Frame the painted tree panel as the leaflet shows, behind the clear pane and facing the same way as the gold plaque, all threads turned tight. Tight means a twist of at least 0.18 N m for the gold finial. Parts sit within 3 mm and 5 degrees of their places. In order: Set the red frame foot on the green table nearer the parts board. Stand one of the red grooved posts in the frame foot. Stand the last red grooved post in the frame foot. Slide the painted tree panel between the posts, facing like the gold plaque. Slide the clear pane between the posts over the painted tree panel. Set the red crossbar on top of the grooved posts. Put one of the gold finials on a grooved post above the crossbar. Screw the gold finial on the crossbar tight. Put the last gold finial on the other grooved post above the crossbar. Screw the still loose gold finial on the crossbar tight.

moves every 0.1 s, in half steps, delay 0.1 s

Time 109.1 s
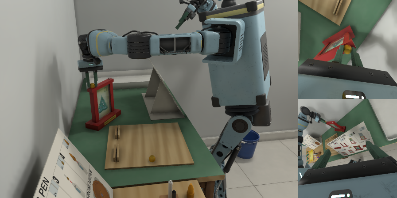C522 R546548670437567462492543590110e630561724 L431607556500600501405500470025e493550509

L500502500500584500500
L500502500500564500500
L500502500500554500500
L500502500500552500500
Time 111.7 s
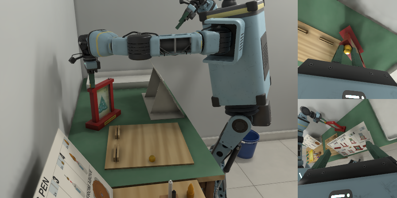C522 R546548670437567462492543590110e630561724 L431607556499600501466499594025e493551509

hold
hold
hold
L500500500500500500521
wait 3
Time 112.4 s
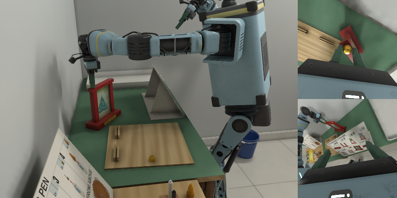C522 R546548670437567462492543590110e630561724 L431607556499600501465499594040e493551508

hold
hold
L500482500500504500500
L500462500
L506456494500492500500
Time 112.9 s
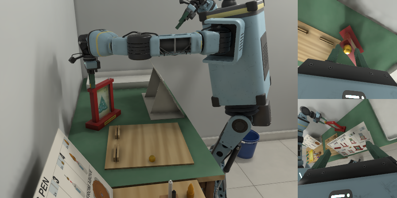C522 R546548670437567462492543590110e630561724 L431606556499600501467499594046e493550508

L515462483499482498500
L532478461499474498500
L549494443500466500503
L561512428500464500500
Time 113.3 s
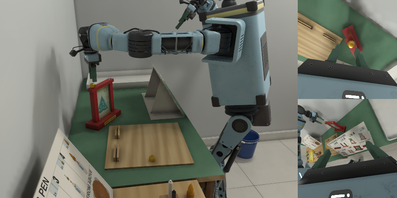C522 R546548671437567462492543590110e630561724 L435598552500600500456499590046e495547502

L568522424500464500500e549504403
L570530423499464498500
L570534423501466497500
L569538421501468497500
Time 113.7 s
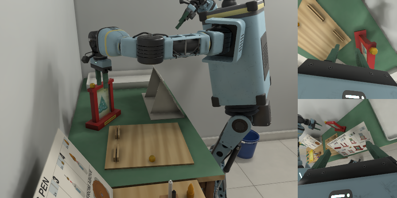C522 R546548670437567461491543590110e630561724 L449602536499600500433499574049e505548482

L569538421500468500500
L568538424500468500503
L566538424499468498500
L566542424499470498500
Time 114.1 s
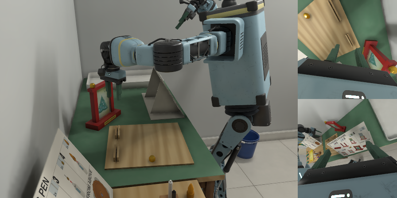C522 R546548670437567461491543590110e630561724 L464610519499600501417499556051e521550465

L566544424500470500500
L566544424500470500500
L565544427499470498500e580494460
L565548427499468498500e578494467
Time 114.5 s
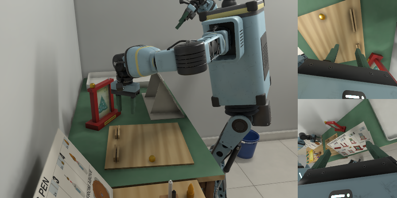C522 R546548670437567461491543590110e630561724 L479620502499600501406499535052e538549453

L563550428500468500500e572492475
L562552430500468500500e571488478
L562558432500466500500
L554560439500466500500
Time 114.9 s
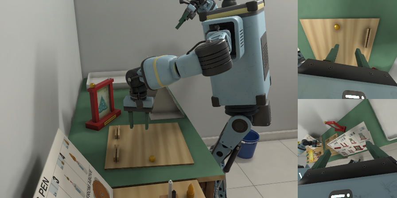C522 R546548670437568461492543590110e630561724 L493631486499600501401499511052e554547448

L546564448499468498500
L528556468500476500500
L510546486500486500500
L503526497
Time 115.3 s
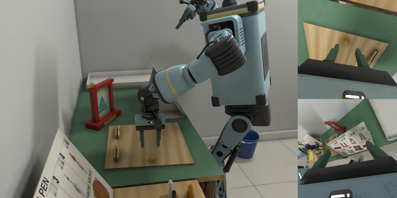C522 R546548670437567462492543590110e630561724 L503644476499600501401500488052e560546446

hold
hold
hold
L502516506500498500500e494510502
